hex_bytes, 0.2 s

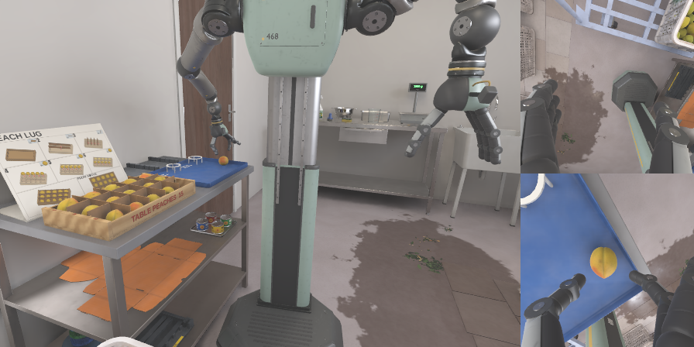R -202 329 1630, 16 98 13, 75 -20 62, 60, tips 0 -39 145, 23 102 129, 0 38 147, -23 102 130. L 393 118 606, 0 100 0, -98 0 18, 126, tips 0 76 145, 23 -74 147, 0 -74 147, -23 -74 147. Base. Camera 421, 1 27 96, 100 -2 0

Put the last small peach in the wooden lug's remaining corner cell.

8097F184380080080085A800800800800800800800800800800800800800800800800800800000800800800800800800800800800800800800800800800
